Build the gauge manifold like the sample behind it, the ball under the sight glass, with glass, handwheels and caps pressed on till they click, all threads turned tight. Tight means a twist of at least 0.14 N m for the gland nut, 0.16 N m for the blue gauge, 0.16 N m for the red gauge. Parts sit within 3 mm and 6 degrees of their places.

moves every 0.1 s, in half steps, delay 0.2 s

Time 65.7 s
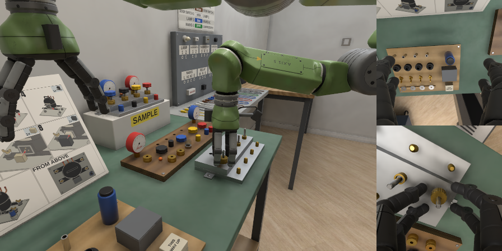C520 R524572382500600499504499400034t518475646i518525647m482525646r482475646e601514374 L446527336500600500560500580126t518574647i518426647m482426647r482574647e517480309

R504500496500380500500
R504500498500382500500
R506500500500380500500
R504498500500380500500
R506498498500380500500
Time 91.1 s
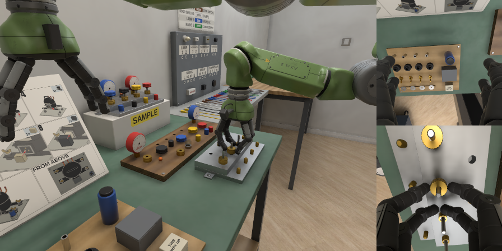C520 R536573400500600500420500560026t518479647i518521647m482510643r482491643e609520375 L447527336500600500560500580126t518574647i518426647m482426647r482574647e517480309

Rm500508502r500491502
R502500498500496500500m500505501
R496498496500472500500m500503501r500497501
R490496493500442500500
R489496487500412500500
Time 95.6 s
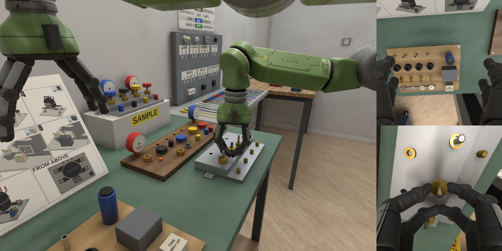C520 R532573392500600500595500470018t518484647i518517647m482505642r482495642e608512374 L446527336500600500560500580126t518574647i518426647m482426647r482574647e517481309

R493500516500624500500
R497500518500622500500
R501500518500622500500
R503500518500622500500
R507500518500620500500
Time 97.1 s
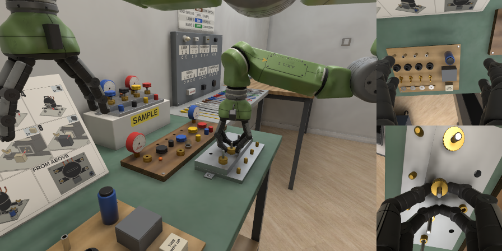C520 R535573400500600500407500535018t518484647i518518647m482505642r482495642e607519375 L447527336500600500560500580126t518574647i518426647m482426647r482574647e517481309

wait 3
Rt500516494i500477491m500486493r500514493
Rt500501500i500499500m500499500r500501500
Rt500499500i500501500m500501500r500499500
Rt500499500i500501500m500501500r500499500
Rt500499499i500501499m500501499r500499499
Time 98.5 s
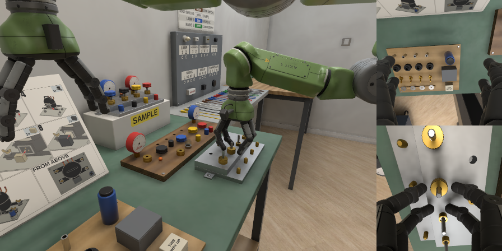C520 R536573400500600500420500560036t518474646i518526646m482519645r482481645e609519375 L447527336500600500560500580126t518574647i518426647m482426647r482574647e517481309

R492496496500458500500t500501500i500499500r500498501
R489496491500428500500
R489498485500402500500
R493498486500386500500r500499500
R495498490500380502500
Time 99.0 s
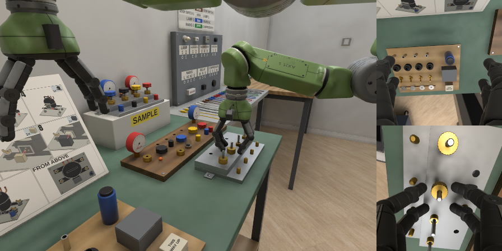C520 R534573399501600500404501528034t519475646i518525646m482524646r482476646e607519375 L447527336500600500560500580126t518574647i518426647m482426647r482574647e517481309

R498500496500380502500
R500500498500380500500
R500498498500380500500
R500498498500380500500
R502500498502382500500
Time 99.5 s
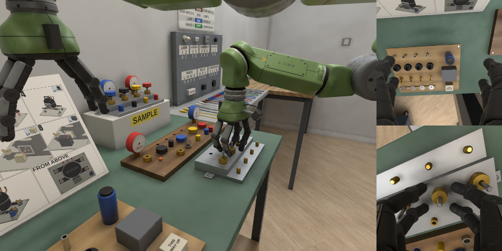C520 R533573397500600500428500431034t519475646i518525646m482524646r482475646e607518375 L447527336500600500560500580126t518574647i518426647m482426647r482574647e517481309

R502500496502382500500
R502500496500380500500
R502498496500380500500
R502498496500380500500
R504498496500380500500
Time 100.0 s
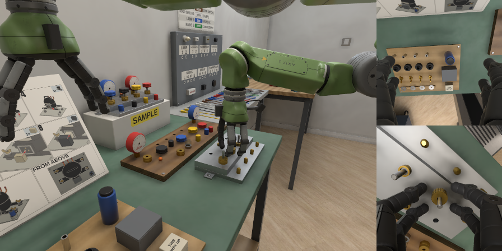C520 R533573396500600500524500403034t519475646i518525646m482524646r482475646e607516375 L447527336500600500560500580126t518574647i518426647m482426647r482574647e517481309

R504500498500380500500
R504498498500380500500
R506500498500380500500
R506498498500380500500
R508500495500380500500
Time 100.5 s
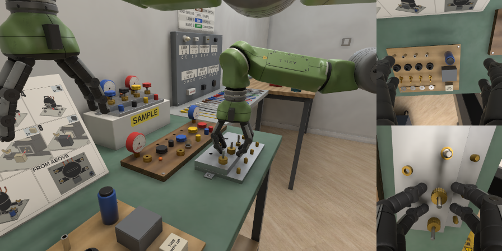C520 R533573395501600500596500474034t519475646i518525646m482524646r482475646e607514375 L447527336500600500560500580126t518574647i518426647m482426647r482574647e517481309

R513498491500380502500
R519500489500390502500
R518498493500408500500
R514500495500438500500t500505500i500495500m500495500r500505500
R508500498500470500500t500511500i500489500m500490500r500511500
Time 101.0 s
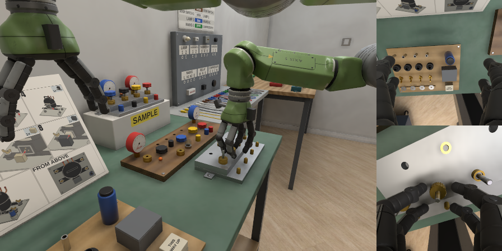C520 R536573394500600500574500568034t519475646i518525646m482524646r482475646e610511374 L447527336500600500560500580126t518574647i518426647m482426647r482574647e517481309

R504502500t500511500i500489500m500489500r500512500
Rt500502499i500497499m500497499r500503499
Rt500511494i500484492m500486493r500514493
Rt500521489i500470484m500474485r500526485
Rt500526487i500465480m500470482r500530482
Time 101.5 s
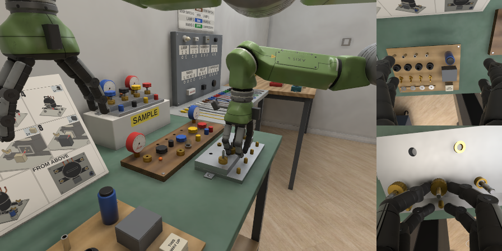C520 R537573393500600500558500581021t519481647i518519647m482515645r482485646e612511373 L447527336500600500560500580126t518574647i518426647m482426647r482574647e517481309

Rm500479487r500521487
Rt500528486i500464480m500477487r500523486
R500498498500516500500
R498500496500542500500
R494500494500574500500
R491500491500600500500
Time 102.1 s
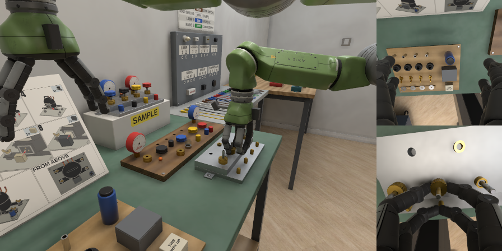C520 R537573393500600500561500579018t519483646i518517645m482504641r482495641e612511373 L447527336500600500560500580126t518574647i518426647m482426647r482574647e517481309

R486500493500614500500
R484498497500620500500
R484498501500620500500
R484500505500620500500
R486500507500620500500
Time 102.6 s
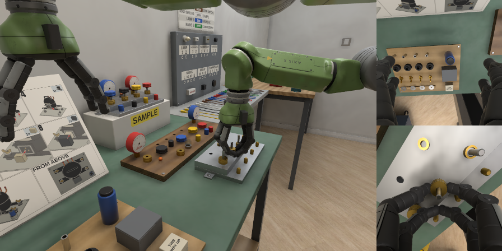C520 R534573392500600500600500507018t518483646i518517645m482504641r482494641e609513374 L447527336500600500560500580126t518574647i518426647m482426647r482574647e517481309

R489500511500620500500
R491500513500620500500
R493500516500620500500
R497498518500620500500
R501498518500620500500
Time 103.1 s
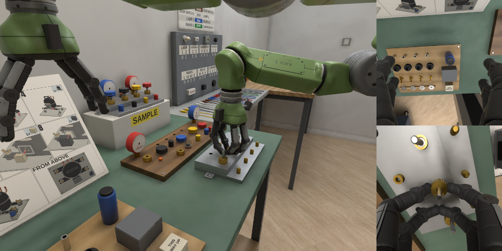C520 R530573394500600500555499416018t518483646i518517645m482504641r482494641e604515375 L446527336500600500560500580126t518574647i518426647m482426647r482574647e517481309

R505500518502620500500
R509500517502620500500
R513498515500620500500
R515498515500620502500
R517500511500620500500
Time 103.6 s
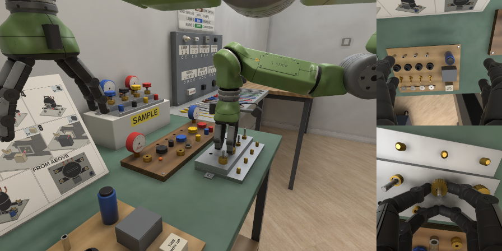C520 R529573398500600500454500411018t518483645i518517646m482504641r482494641e603517376 L446527336500600500560500580126t518574647i518426647m482426647r482574647e517481309

R520500507500620500500
R520500503500620500500
R520500499500620500500
R518500497500610500500
R516500495500590500500
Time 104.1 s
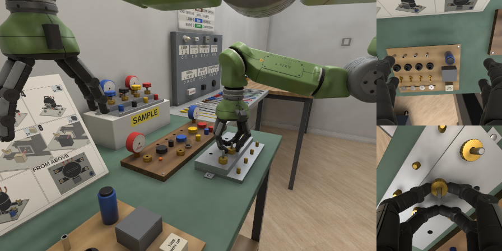C520 R533573401500600500400500496018t518483645i518517646m482504641r482494641e606519376 L447527336500600500560500580126t518574647i518426647m482426647r482574647e517481309

R510498497500562500500
R506500498500530500500
hold
hold
Rt500520491i500471486m500483490r500518490
